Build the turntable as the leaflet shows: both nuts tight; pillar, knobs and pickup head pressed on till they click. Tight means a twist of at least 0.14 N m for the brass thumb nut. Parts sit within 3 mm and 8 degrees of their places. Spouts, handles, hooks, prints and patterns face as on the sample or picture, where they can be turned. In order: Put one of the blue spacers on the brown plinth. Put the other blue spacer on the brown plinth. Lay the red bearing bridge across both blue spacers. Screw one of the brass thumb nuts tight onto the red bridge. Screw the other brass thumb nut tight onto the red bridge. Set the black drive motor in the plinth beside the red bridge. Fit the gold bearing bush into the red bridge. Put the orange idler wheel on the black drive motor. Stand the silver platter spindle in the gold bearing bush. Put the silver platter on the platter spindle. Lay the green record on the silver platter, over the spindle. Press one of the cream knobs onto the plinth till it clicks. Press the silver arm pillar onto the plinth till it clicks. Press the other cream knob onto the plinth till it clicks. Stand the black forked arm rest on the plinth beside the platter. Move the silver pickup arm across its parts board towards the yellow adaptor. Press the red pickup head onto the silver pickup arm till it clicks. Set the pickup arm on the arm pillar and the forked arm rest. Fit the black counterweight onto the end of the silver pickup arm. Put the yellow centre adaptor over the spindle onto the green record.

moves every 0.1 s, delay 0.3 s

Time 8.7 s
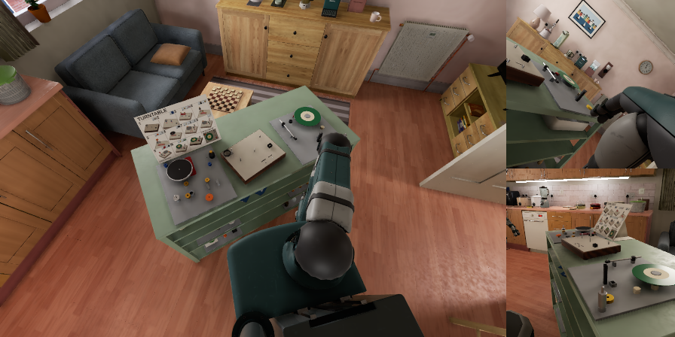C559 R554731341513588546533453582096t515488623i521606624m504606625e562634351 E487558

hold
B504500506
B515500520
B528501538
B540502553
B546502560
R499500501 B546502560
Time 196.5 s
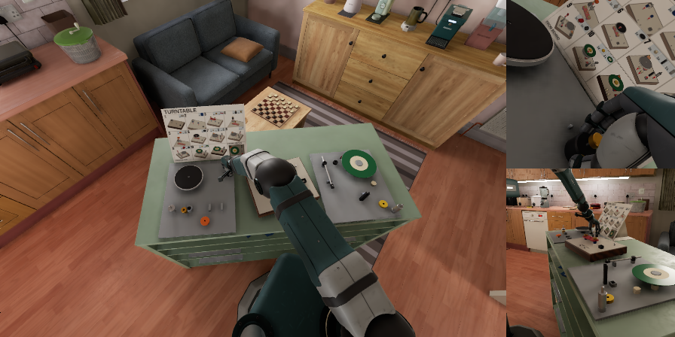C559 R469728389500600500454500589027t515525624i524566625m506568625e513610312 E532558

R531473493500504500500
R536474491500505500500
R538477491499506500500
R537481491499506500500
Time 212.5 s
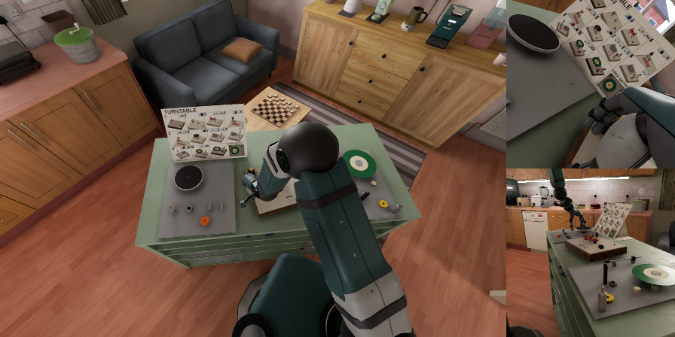C559 R493710351498600499460500592052t515513624i524580625m506581625e521572304 E532558

R453510473501487500500
R453510473501488500500
R454511475500488500500
R456512476500489500500
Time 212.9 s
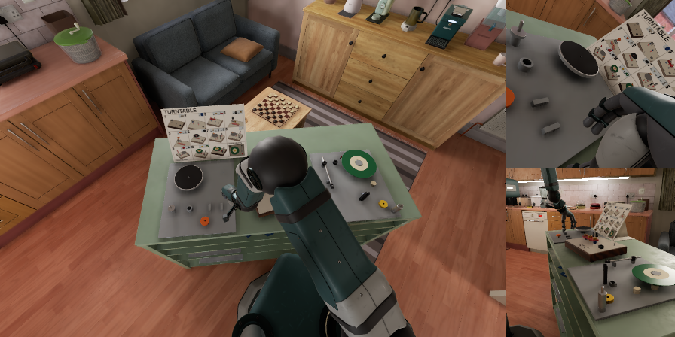C559 R470714339499600499441500581052t515513624i524580625m506581625e506577297 E532558

R463512478500491500500
R469510482500492500500
R478510487500494500500
R487510492
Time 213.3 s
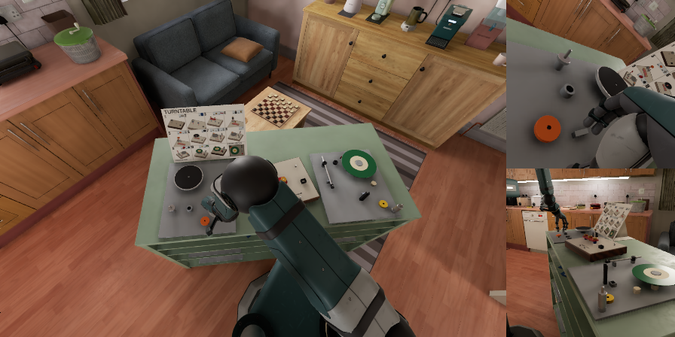C559 R453719329500600500429500571052t515513624i524580625m506581625e496583292 E532558

R494506496500499501500
R498502498
hold
hold
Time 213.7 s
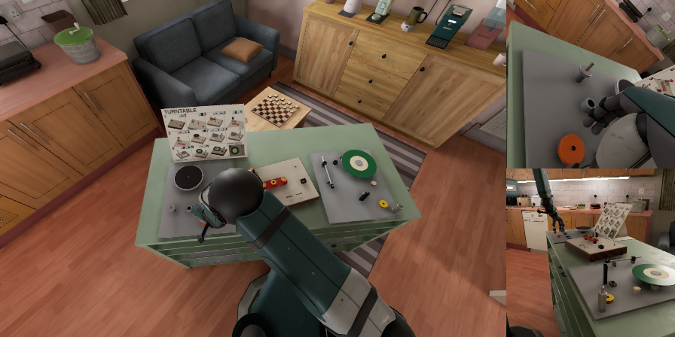C559 R446723325500600500425500567052t515513624i524580625m506581625e492587290 E532558

R500508500
R500515501
R500515501
R500512500
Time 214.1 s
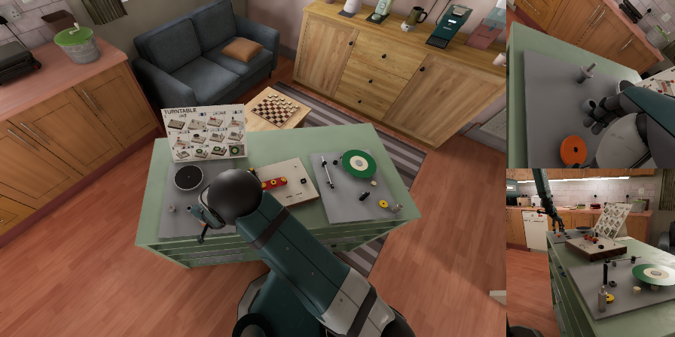C558 R446724325500600500425500567052t515513624i524580625m506581625e491588290 E532558

hold
R500502500
hold
hold
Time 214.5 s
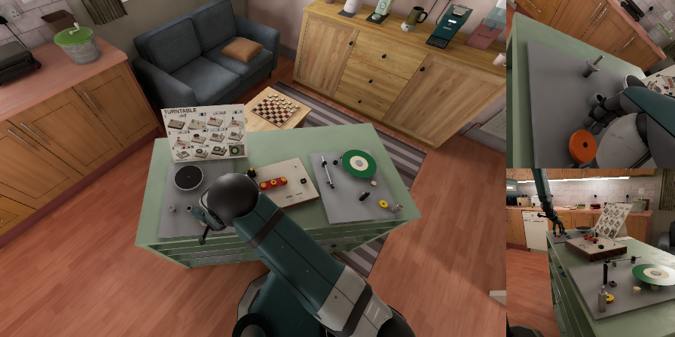C559 R446730325500600500425500567052t515513624i524580625m506581625e490593291 E532558

Rt500505500i500495500m500495500
hold
Ri500495500m500495500
Rt500504500i500496500m500495500
Rt500504500i500496500m500495500
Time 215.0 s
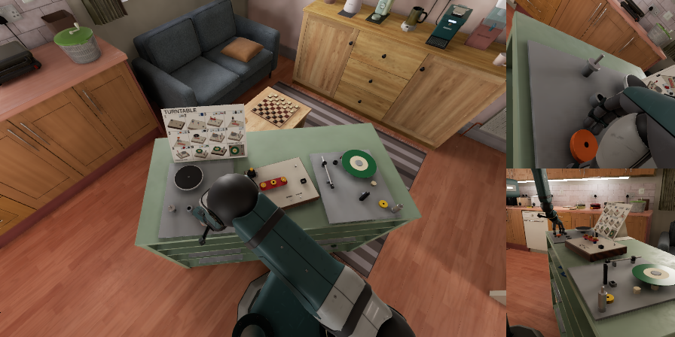C559 R446730325500600500425500567045t516516625i524577625m506577625e490593291 E532558

Rt499504500i500496500m500495500
Rt499504500i500496500m500495500
Rt499500500i500496500m500499500
Ri500496501
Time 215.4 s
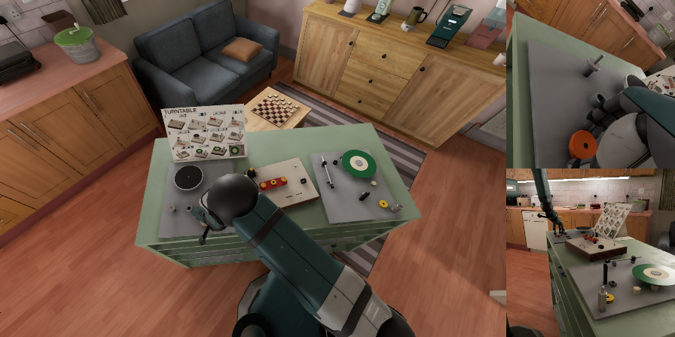C559 R446730325500600500425500567037t516520625i524572625m506572625e490593291 E532558

Ri500499500
Rt501508499m500496499
Rt501513498i499498499m500494499
R501498500t501510498m500495498
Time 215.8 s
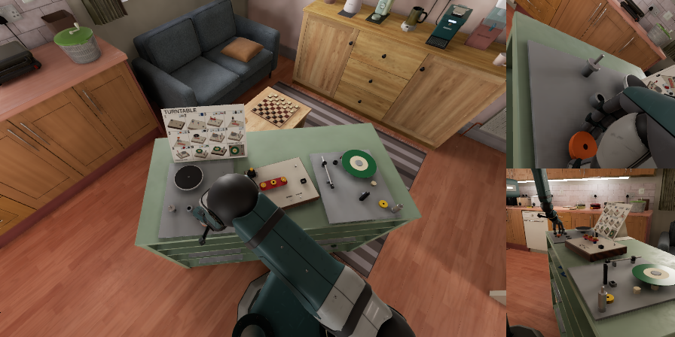C559 R446730325500600500425500567036t515519625i524569626m506571626e490593291 E532558

R504490503500501500500t501509498i499496499
R510482509500502500500t501509498m500494498
R521479519500505500500t500510498
R531479529500509500500i500496499
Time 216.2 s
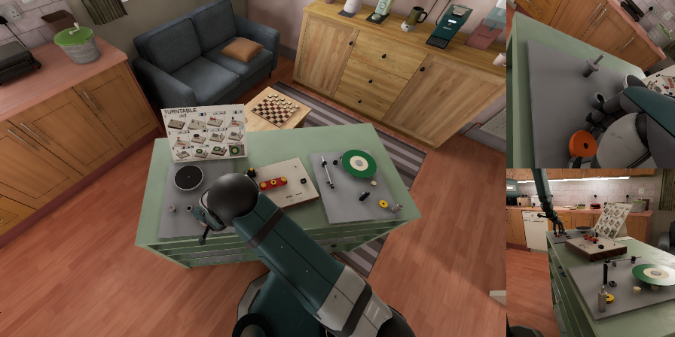C559 R446728326500600500426500567033t515522624i523569625m506571625e491592291 E532558

R536481534500510500500
R538482535500511500500t500511498
R539483535500511500500i499495499m500493498
R540484536500510499500t500512498
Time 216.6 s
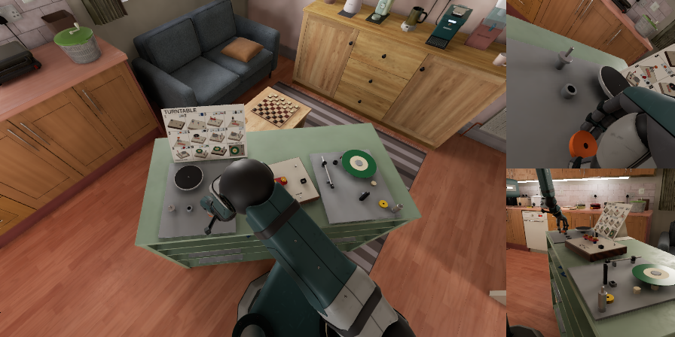C559 R458719337500600500434500575033t515522624i524569625m506571625e499583295 E532558

R540484537500510499500
R540485536500511500500t501513497
R540485536500511500500i499494499
R540486536500510500500
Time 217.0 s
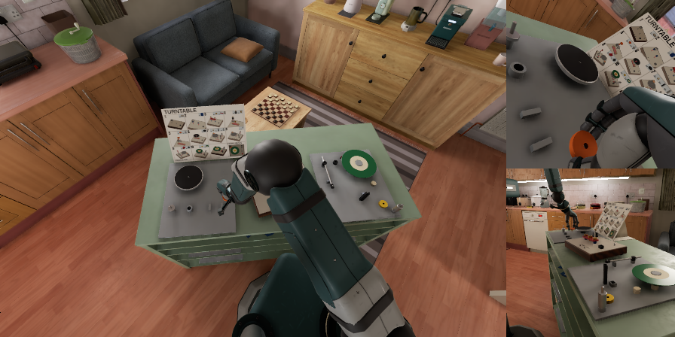C559 R474712352500600500446500584033t515522624i524569625m506570625e511578301 E532558

R539487536500509500500
R538488534500509500500
R534491530500508500500
R528494524500506500500
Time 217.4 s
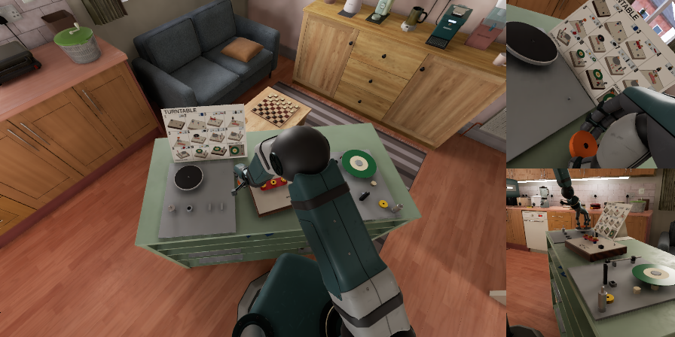C559 R490706367500600500460500592032t515522624i524569625m506570625e522575305 E532558

R520500516500504500500
R513504510501502500500
R506503505
R502501502500500500500
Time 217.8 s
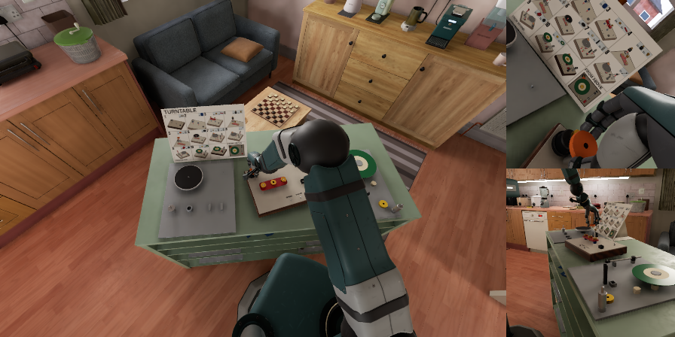C559 R502704377500600499470501595032t515522624i524569625m506570625e528575308 E532558

R501500500
R501500500500500500500
hold
hold
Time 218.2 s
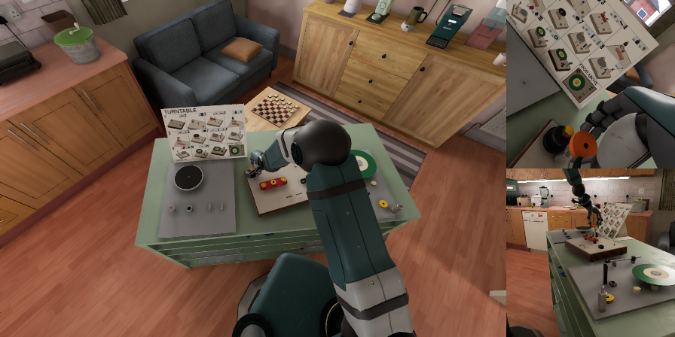C559 R503705379500600500470500595032t515522624i524569625m506570625e529577309 E532558

R500501500
R499503501
R499504502
R500505502
R500505500
R500504500
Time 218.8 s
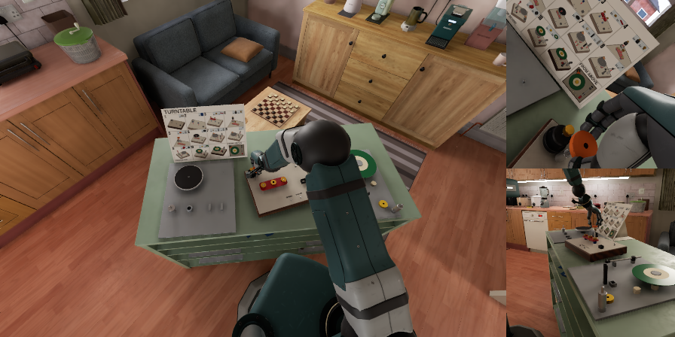C559 R503705379500600500470500595032t515522624i524569625m506570625e529578309 E532558

R500504500
R500505500
R500506499
R500505499
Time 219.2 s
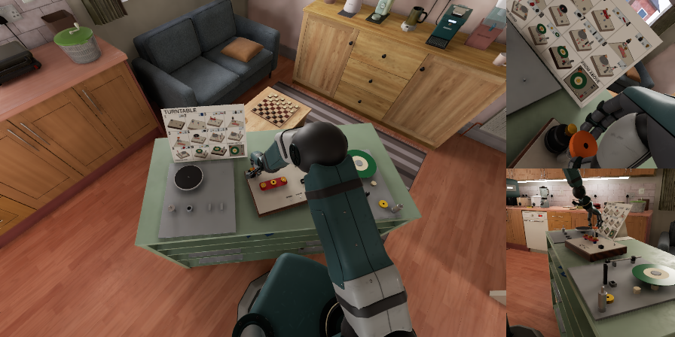C559 R503707379500600500470500595032t515522624i524569625m506570625e529579310 E532558

R500505500
R500505500
R500505499
R500506499
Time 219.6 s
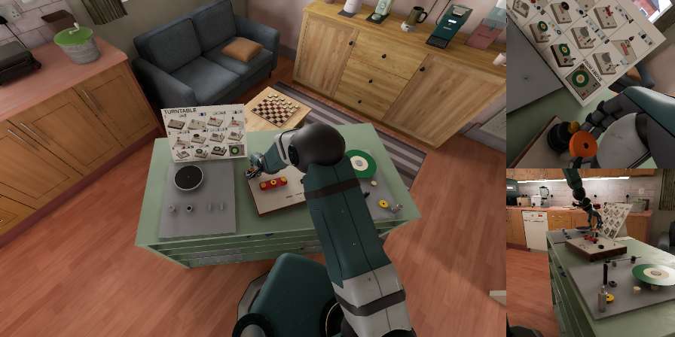C559 R503710379500600500470500595032t515522624i523569625m506570625e528581311 E532558

R500505500
hold
hold
R500500500
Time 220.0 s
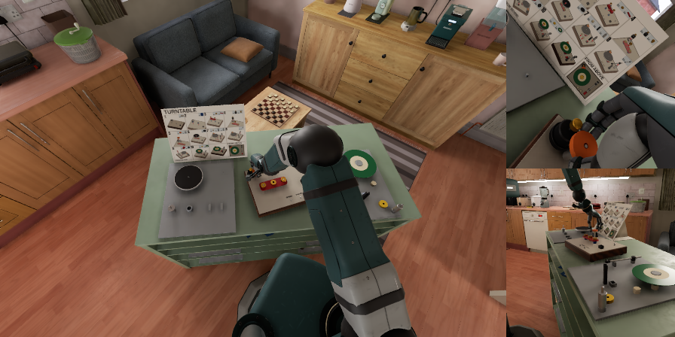C559 R503712379500600500470500595032t515522624i523569625m506570625e528583311 E532558

R500500500
hold
hold
R500500500
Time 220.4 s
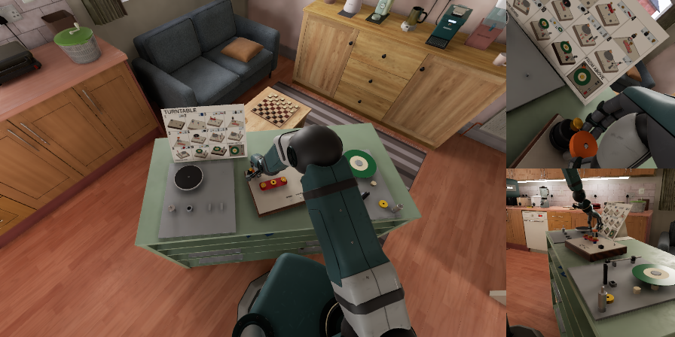C558 R503712379500600500470500595032t515522624i523569625m506570625e528583312 E532558

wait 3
Rt500510499i500495499m500494499
Rt500504500i500498500m500498500
Rt500499500i500501500m500501500
Rt500497500i500503500m500503500
Rt500496500i500505500m500505500
Rt500494500i500510500m500508500
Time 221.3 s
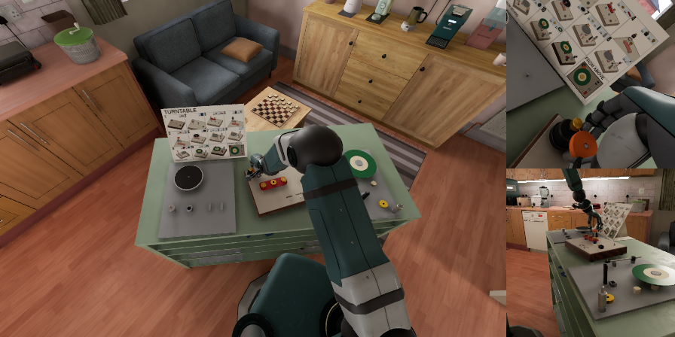C559 R503712379500600500470500595034t515521625i524569625m506571626e528583312 E532558

Rt500496500m500505500
Ri500504500
hold
hold
